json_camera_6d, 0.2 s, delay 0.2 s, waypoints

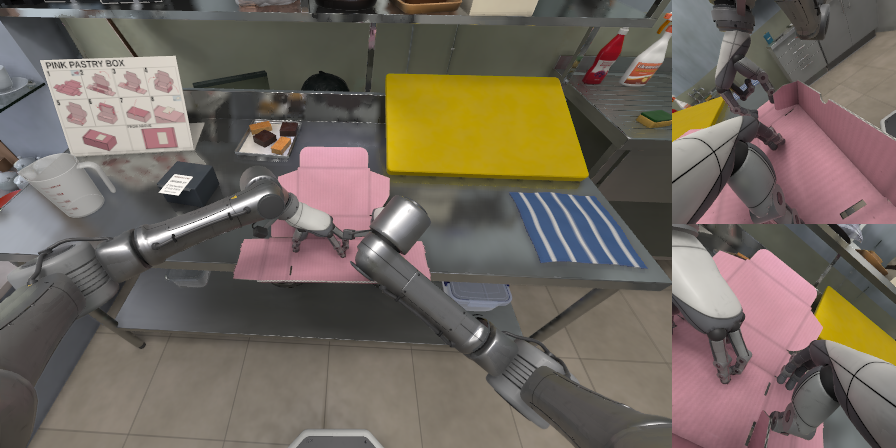R 101 52 711, 0 66 75, 9 -75 66, 39, tips 14 23 134, 25 79 135, 7 79 135, -10 44 71. L -44 68 752, 2 65 76, -100 0 3, 104, tips 9 8 133, 26 -112 135, 7 -113 135, -11 -43 71. Base. Head 0 49. Camera 1477, 0 -66 -75
{"right": {"position": [0.101, 0.052, 0.711], "rotation": [-0.996, -0.064, 0.059, 0.087, -0.750, 0.656], "gripper": 0.039, "thumb": [0.014, 0.023, 0.134], "index": [0.025, 0.079, 0.135], "middle": [0.007, 0.079, 0.135], "ring": [-0.010, 0.044, 0.071]}, "left": {"position": [-0.044, 0.068, 0.752], "rotation": [-0.017, 0.761, -0.648, -1.000, 0.002, 0.028], "gripper": 0.104, "thumb": [0.009, 0.008, 0.133], "index": [0.026, -0.112, 0.135], "middle": [0.007, -0.113, 0.135], "ring": [-0.011, -0.043, 0.071]}, "base": [0.000, 0.000, 0.000], "head": [0.001, 0.850]}

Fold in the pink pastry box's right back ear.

{"right": {"position": [0.160, 0.006, 0.716], "rotation": [-1.000, 0.013, -0.007, -0.014, -0.715, 0.699], "gripper": 0.039, "thumb": [0.014, 0.023, 0.134], "index": [0.025, 0.078, 0.136], "middle": [0.007, 0.078, 0.135], "ring": [-0.010, 0.044, 0.071]}, "left": {"position": [-0.045, 0.080, 0.762], "rotation": [-0.018, 0.751, -0.660, -0.999, -0.036, -0.014], "gripper": 0.102, "thumb": [0.010, 0.006, 0.134], "index": [0.026, -0.113, 0.134], "middle": [0.006, -0.111, 0.137], "ring": [-0.011, -0.044, 0.071]}, "base": [0.000, 0.000, 0.000], "head": [0.004, 0.850]}
